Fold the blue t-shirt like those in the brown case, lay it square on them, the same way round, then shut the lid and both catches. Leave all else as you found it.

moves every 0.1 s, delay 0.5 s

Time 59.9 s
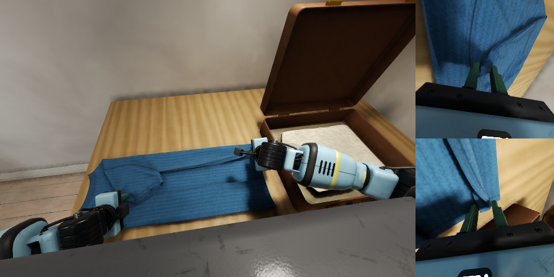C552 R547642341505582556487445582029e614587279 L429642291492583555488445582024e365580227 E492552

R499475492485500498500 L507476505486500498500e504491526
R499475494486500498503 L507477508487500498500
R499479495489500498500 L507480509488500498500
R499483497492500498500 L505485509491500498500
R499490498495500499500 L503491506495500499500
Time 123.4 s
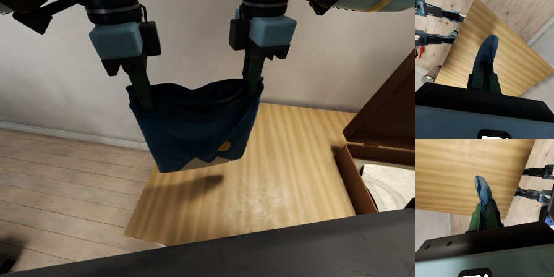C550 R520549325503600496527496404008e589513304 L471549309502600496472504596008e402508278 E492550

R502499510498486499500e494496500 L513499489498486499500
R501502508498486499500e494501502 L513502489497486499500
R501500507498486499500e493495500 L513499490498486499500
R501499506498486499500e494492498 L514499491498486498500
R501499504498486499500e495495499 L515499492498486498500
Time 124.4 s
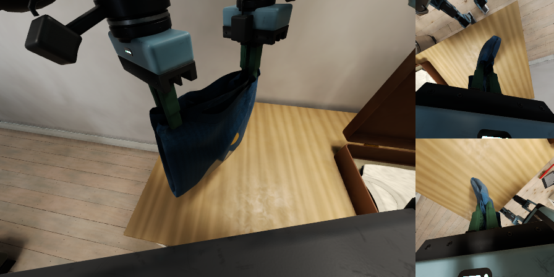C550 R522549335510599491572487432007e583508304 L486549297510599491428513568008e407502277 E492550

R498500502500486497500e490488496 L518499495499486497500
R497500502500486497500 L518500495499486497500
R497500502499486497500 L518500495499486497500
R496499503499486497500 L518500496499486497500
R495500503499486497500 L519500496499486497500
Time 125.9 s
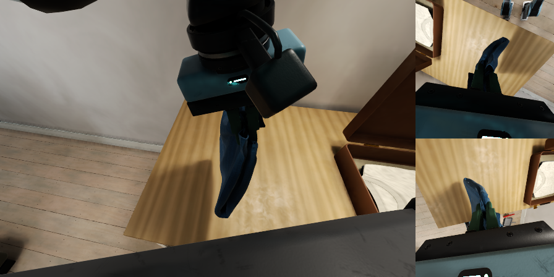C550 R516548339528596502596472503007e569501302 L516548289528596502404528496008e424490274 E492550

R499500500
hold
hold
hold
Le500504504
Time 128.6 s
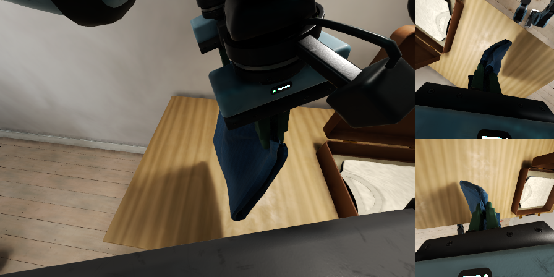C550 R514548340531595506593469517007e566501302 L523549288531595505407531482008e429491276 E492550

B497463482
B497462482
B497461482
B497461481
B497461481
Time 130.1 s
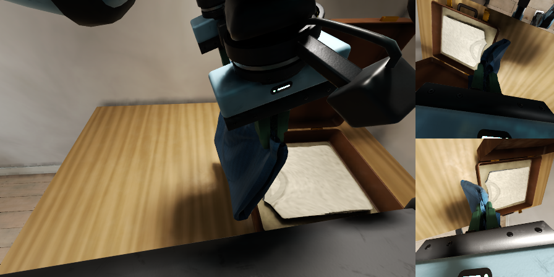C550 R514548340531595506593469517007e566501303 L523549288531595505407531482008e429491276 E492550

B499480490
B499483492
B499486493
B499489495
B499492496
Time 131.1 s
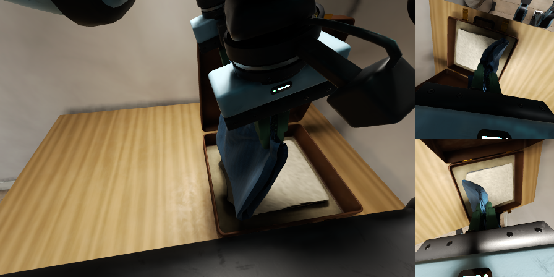C550 R514548340531595506593469517007e566501303 L523549288531595506407531482008e429491276 E492550

hold
hold
hold
hold
hold
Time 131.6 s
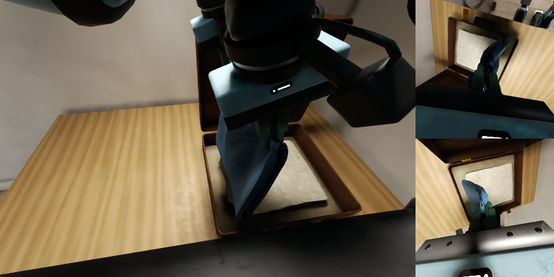C550 R514548340531595506593469517007e566501303 L523549288531595506407531482008e429491276 E492550

hold
hold
hold
hold
hold
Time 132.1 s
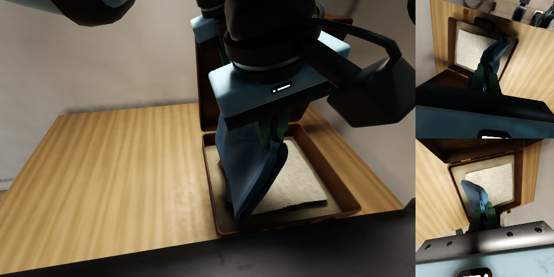C550 R514548340531595506593469517007e566501303 L523549288531595506407531482008e429491276 E492550

hold
hold
hold
B500497500
B501490500
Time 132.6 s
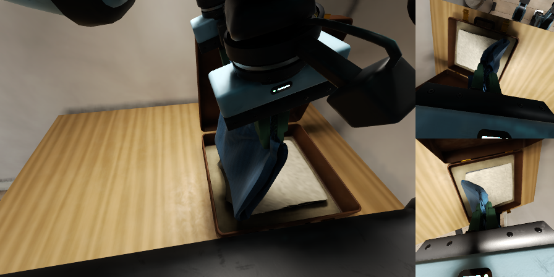C550 R514548340531595506593469517007e566501303 L523549288531595506407531482008e429491276 E492550

B502482500
B502477500
B502476500
B502481500
B501490500
hold
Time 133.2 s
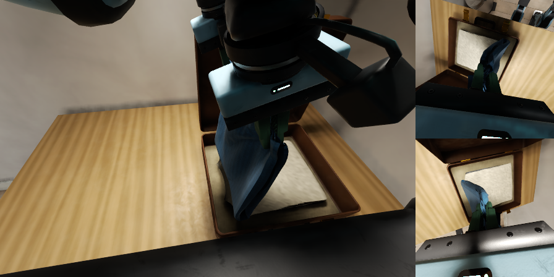C550 R514548340531595506593468517007e568501303 L523548288531595506407532482008e431491277 E492550

B500500500
hold
B500498500
B500496500
B501494500
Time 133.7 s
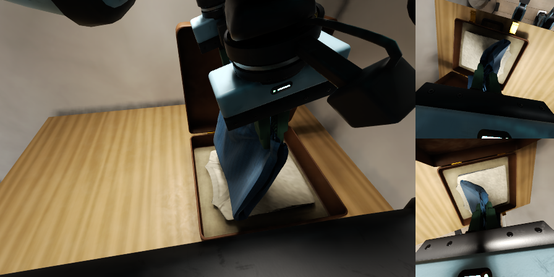C550 R514549340530595506594469517007e565501302 L522549288530595505407531482008e428491276 E492550

B501494500
B501494500
B500493500
B500492500
B501491500
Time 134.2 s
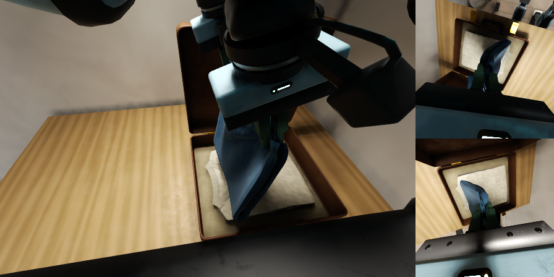C550 R514548340531595506593469517007e566501303 L523549288531595506407531482008e429491276 E492550

B501491500
B501491500
B501491500
B501490500
B501489500
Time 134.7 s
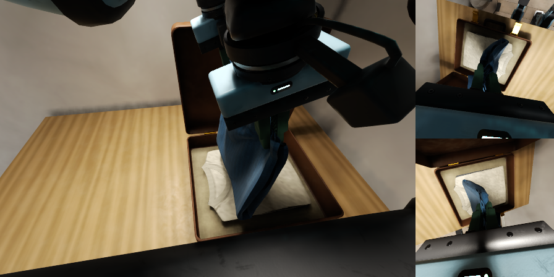C550 R514548340531595506593469517007e566501303 L523549288531595506407531482008e429491277 E492550

B501489500
B501489500
B501490500
B501490500
B501490500
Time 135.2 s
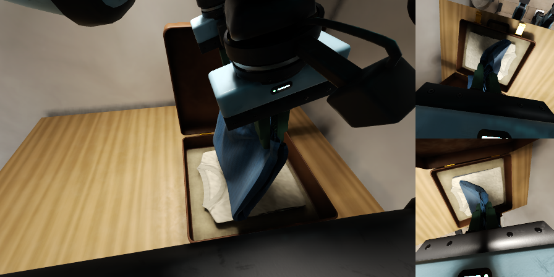C550 R514548340531595506593469517007e567501303 L523549288531595506407531482008e430491277 E492550

B501489500
B501490500
B501490500
B501491500
B501492500
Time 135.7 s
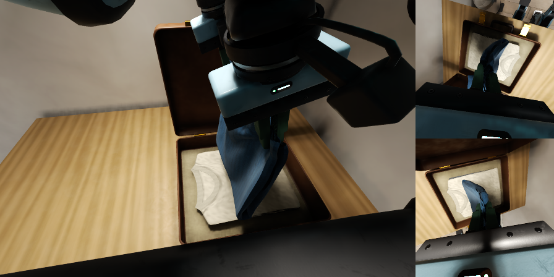C550 R514548340531595506593469517007e566501303 L523549288531595506407531482008e429491276 E492550

B501492500
B500493500
B500493500
B501494500
B501495500
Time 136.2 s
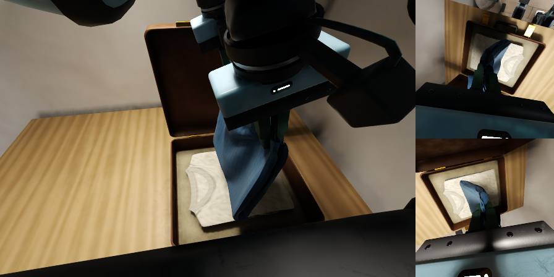C550 R514548340531595506593469517007e566501303 L523549288531595506407531482008e429491276 E492550

B500496500
B500497500
B500498500
hold
hold
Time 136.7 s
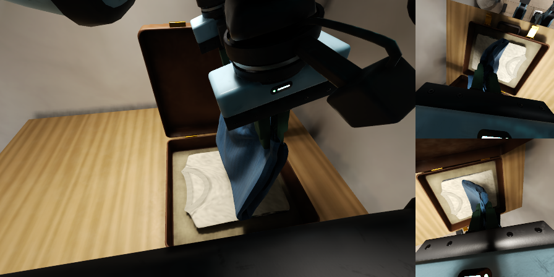C550 R514548340531595506593469517007e566501303 L523549288531595506407531482008e429491277 E492550

hold
hold
hold
hold
hold
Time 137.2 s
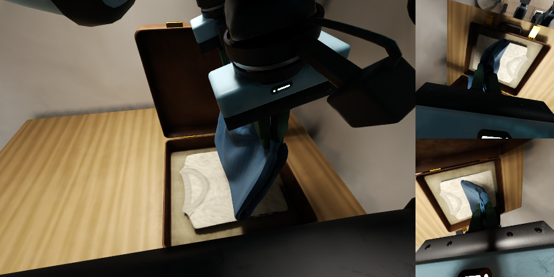C550 R514548340531595506593469517007e566501303 L523549288531595506407531482008e429491276 E492550

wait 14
Le499509507
Le498519514
Le499523516
Le500523515
R502500500 L502500500e502521513
R506500501500500499500e502496498 L506500501500500499500e505515509
R512500503500500497500e504493495 L512500502500500498500e508509506
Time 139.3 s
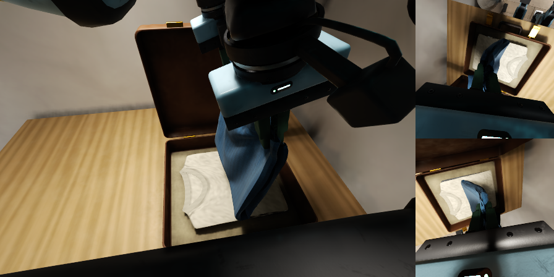C550 R514548340531595506593469517007e566501303 L523549288531595506407531482008e428495279 E492550

R518499504501500496500e508492494 L518501504501500496500
R523501505501500495500e510495496 L523502505501500495500
R525501505501500494500e512498497 L525501505501500494500
R526502505501500494500e512499498 L525502505501501494500
R525503505501500494500 L524503506502501494500
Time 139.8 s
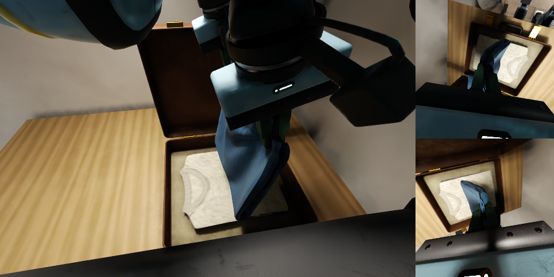C550 R516549340532595506593468517007e567500302 L524548289532595506407532482008e431505285 E492550

R524503506501500494500 L524503506502500494500
R523504505501500494500 L523504505501500493500
R522504505501500494500 L523504505501500493500
R521505505501500494500 L521505505501500494500
R520505505501500494500e505499498 L520505505501500494500
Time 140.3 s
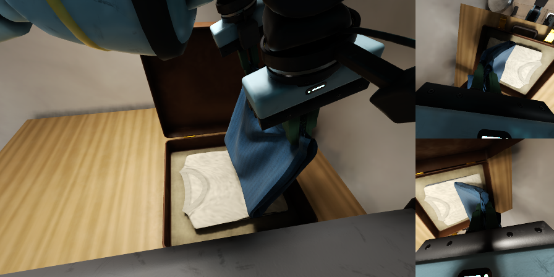C550 R529549343541591508590459517007e573499300 L537550292540591507410541483008e438507287 E492550

R520505505502500493500 L519505504501500494500
R519506504502500493500 L519506504502500493500
R518508504501500493500 L518508504502500492500
R517511504501500492500 L517511504501500492500e504509503
R516513504501500492500 L516513504501500492500
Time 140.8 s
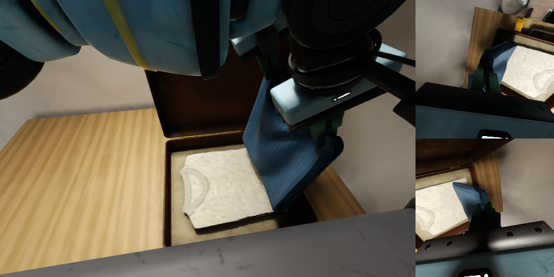C550 R541552346550586509585449516007e578500300 L549552295550586509416551484008e445512289 E492550

R516515504502500492500 L516515505502500492500
R515518504502500492500 L515518504502500492500
R514519504501500492500 L514519504502500492500
R512519504501500492500e496507505 L512519503501500492500
R510517503501500493500e495505504 L510517503501500493500
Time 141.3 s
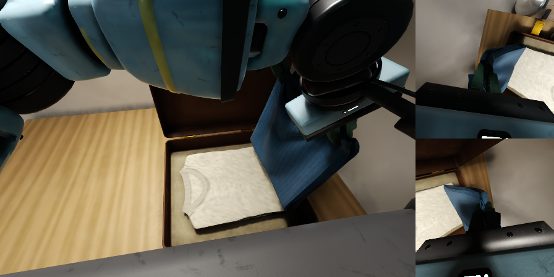C550 R551556348561578511577438514007e580501300 L559557297561578511423562485008e448517290 E492550

R506513502501500495500 L507513502501500495500
R504509501501500497500 L504509501500500497500
L502503501500500498500
hold
hold
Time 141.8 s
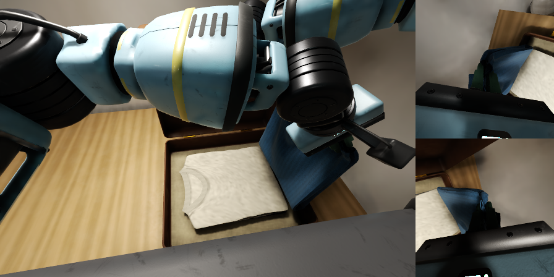C550 R559566351572568513567427512007e579505303 L567567299572569513433573487008e450526292 E492550

L499500500
hold
hold
hold
hold
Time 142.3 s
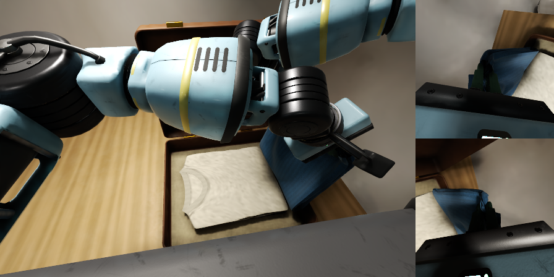C550 R560570351574566513565425511007e579507304 L568570299574566513436575487007e450528293 E492550

hold
hold
hold
hold
hold
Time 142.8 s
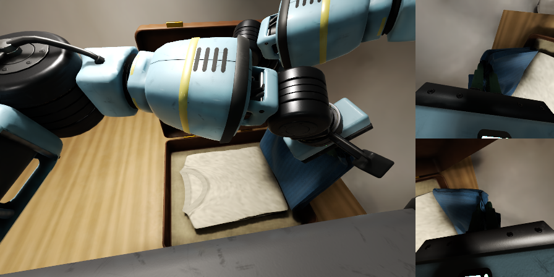C550 R560570351574566513565425511007e579507304 L568570299574566513436575487007e450528293 E492550

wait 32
R498503499 L498503500
R495507499500500500500 L495507499500500501500
R491511499499500501500 L492511499500500502500
R489513498499500502500 L489513499500500502500e493500501
R486513498500500503500 L486513498500500502500
R483512497500500503500 L483512497499500503500
R481511496499499503500 L481511497499500503500
R480510497499500503500 L480510496499501503500
R479509497499500503500 L479509496500500503500
R479509497500500503500e486503503 L479509497500500503500e485496500
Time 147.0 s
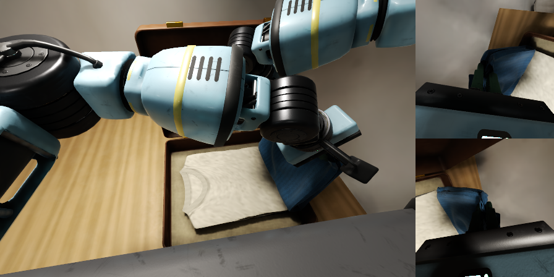C550 R556575350572568513567426512007e576510306 L564575299572568513433574487007e447529293 E492550

R479509496500500503500e486502502 L479509497499500503500
R480510496499500503500 L480509497499500503500
R481511497 L481510497500500503500
R482512497500500502500 L482512497
R482512497500500502500 L482513497499500502500
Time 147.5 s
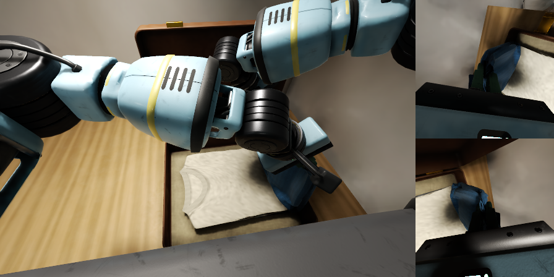C550 R545580349568572512571431513007e570513308 L554581297568572513429570487008e439529294 E492550

R482512497500500502500 L483513497
R483514497 L483514497500500502500
R483514497500500501500 L483514497500500502500e488502499
R483514497499500502500 L483514497500500502500e488503499
R483515497 L483515497e486506499
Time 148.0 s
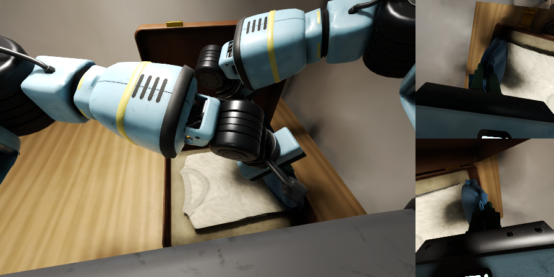C550 R535586347565575512574434513007e563517310 L543586295565575512426566486008e431530294 E492550

R483515497500500502500 L483515497499500502500e489505498
R484514497500499502500 L484515498
R485514497500499502500 L485515498500500502500
R485517497 L484517497
R484515498500500502500 L484515498500500502500
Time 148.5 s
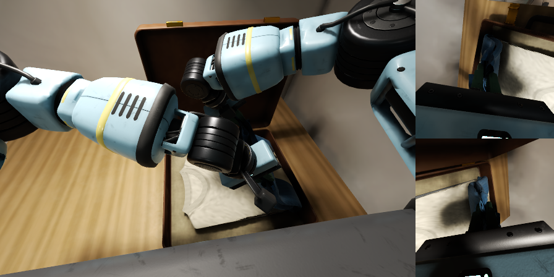C550 R525593345562577511576437514007e555522311 L534594293562577512424563486008e424532293 E492550

R484516498 L484516497
R485516497500500501500 L485516497
R486516497500500501500e486510499 L486516497500500501500e490506498
R486516497499500502500e485510499 L486516498500500502500
R486517497499500502500 L486516498500500502500
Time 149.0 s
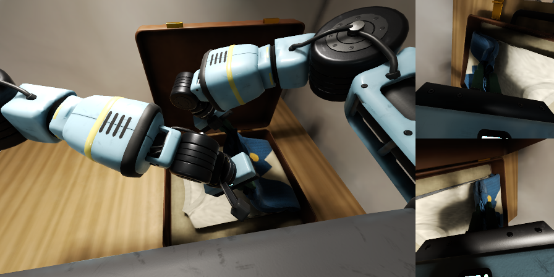C550 R517603344560579511578439514007e548529312 L525603292560579511422561485008e417537292 E492550

R486516498500500502500 L486517498499500502500
R486517498 L486518497499500502500
R486517498500500501500 L486517498
R486518497500500501500 L486517498500500501500
R487517497500500501500 L486517498
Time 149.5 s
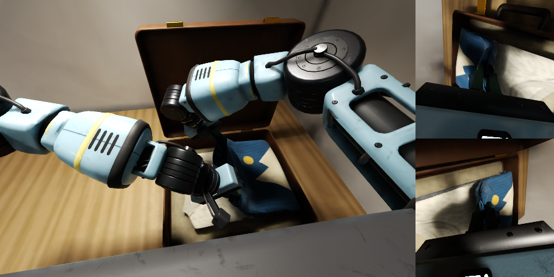C550 R509611342558581510579441515007e541535311 L517611291558581511421559485008e412541291 E492550

R487517498500500501500 L487518498500500501500
R487518498 L488518498e492509496
R488518497500500501500 L488518498500500501500e493508496
R488516498 L488517498e493509496
R490515498500500501500e492518495 L489516498500500501500
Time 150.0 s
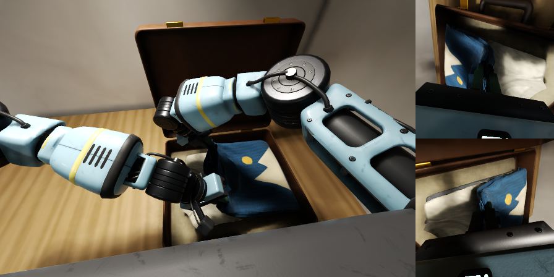C550 R501621341556582510581443514007e534544309 L509621289556582510419557485008e406548289 E492550

R492512498 L492512499
R494508499 L495508500500500501500
R497505500500499501500 L497504499
hold
hold
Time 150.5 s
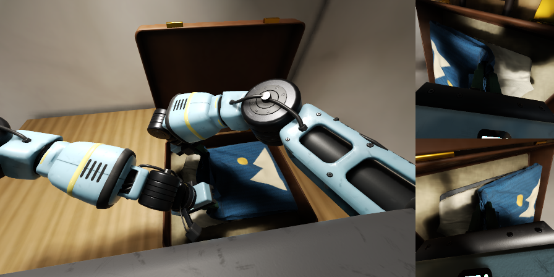C550 R494630340556582510581443514007e527553306 L503630288556583510419556485008e402553286 E492550

hold
hold
hold
hold
hold
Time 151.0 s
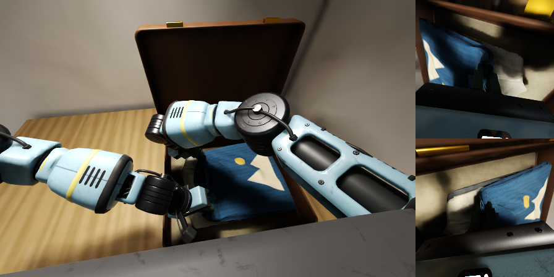C550 R493633339555583510581444515008e526555305 L501633288555583510418556485008e401554286 E492550

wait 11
R496502499500500501500 L496503500500500501500
R493504499500500502500 L493504499499500502500
R491505499499500503500 L491505499499500503500
R491505499499500503500 L492505499
L495503499500500502500
hold
hold
L499502500
R498502499500500501510 L499502500500500501510
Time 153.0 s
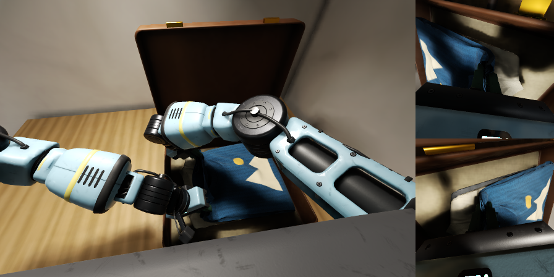C550 R490634339553584510583446515008e524557303 L498635288553584510417554484008e399554285 E492550

R497502499499500503500 L497502500499500502500
R496501500499500505503 L497500500499500504500
R497499501499500506500 L497499500499500506500
R496499499499500506509 L497499499499500506511
R496499499499500505500 L496499499499500505500
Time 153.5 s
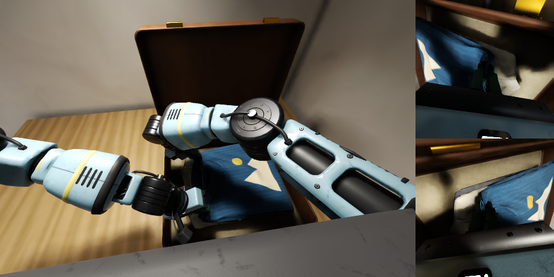C550 R489635339553584510583446515017e523557303 L497635287552585510417553484017e399554285 E492550

R496499499499500505510 L496500499499500505510
R496499500499500506500 L496500499499500506500
R496500500499500506509 L496500500499500506509
R496500499499500506500 L496499500499500505500e509489504
R496500499499500505500 L496499499499500505500
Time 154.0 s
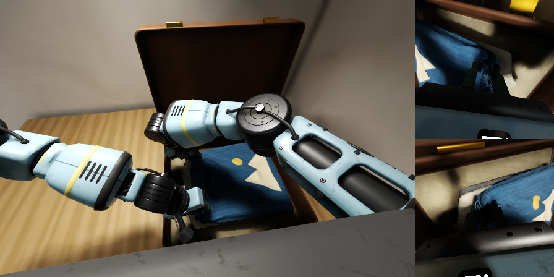C550 R487635338545589508588455516029e527555305 L495635287545589508412545483029e402550287 E492550

R497499500499500504500 L497499499499500504500
L499500500500500502500
R500500500
hold
hold
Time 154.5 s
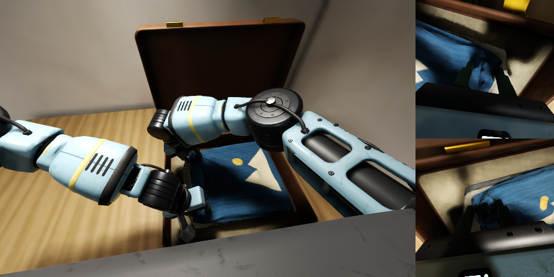C550 R485635338535593507592464517048e532554307 L493635286535593506408536482048e407545289 E492550

R498501500500500501500 L498500499500500502500
R494501499500500504494 L494500499499500504490
R490501498499500506500 L491501499499500506490
R488500498498500508491 L488501499499500508500
R485501498498500507500 L485501498499500507500
R484500498499500506496 L484500497498500506496
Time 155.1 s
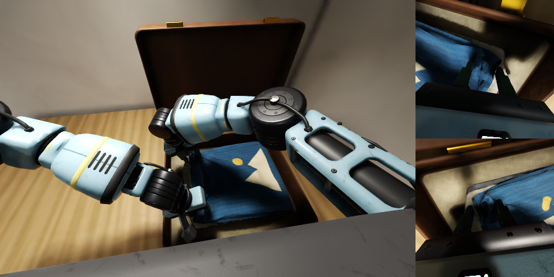C550 R485634338533594506593466517048e532554308 L493635286533594506408534482048e408544290 E492550

R482501497500500505500e493500497 L482501497499500505500e497491498
R483500497500500505496e492499497 L484500498499500505493
R487500498499500505500 L487500498499500505500
R491500499499500504500 L490500498499500504500
R494497499499500504500 L494497499499500503500
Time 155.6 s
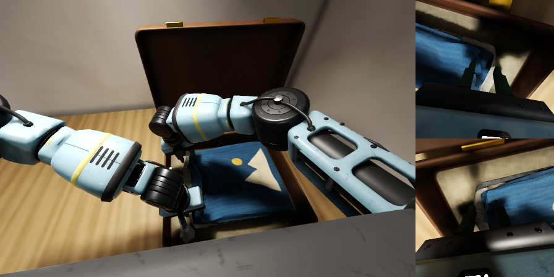C550 R478635337522597504596477518034e533555308 L486635285522597504404523482038e408541290 E492550

R496492499 L496492499500500503500
R498487500500500502500 L498487499500500503500
R498484500500500503500 L499484500499500503500
R499484500499500503500 L499484500
R500486500499500502500 L499485499500500502500
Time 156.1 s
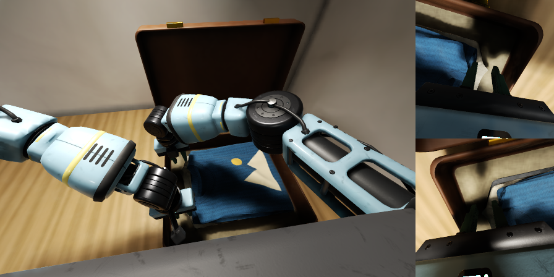C550 R471635336513599502597487518030e531556307 L479635284513599502403513481030e408537289 E492550

R499486500500500502500 L499486499500500502500
R500486500500500502500 L500487499499500502500
R501487499499500502500 L501487500499500502500
R501487499499500502500e506490503 L501487500500500502500e506487499
R501486499500501502500 L501487499500500502500
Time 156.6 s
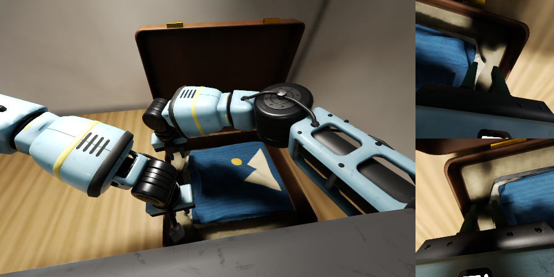C550 R470628336509600501598491518030e534551309 L478628284509600502402509481030e408531289 E492550

R502487499500500502500 L502487498499500502500
R502487499499500502500 L502487498499500502500
R502487498499500502500 L502487499500500502500
R502488498 L503488499500500502500
R503489498500500502500 L503489498500500502500
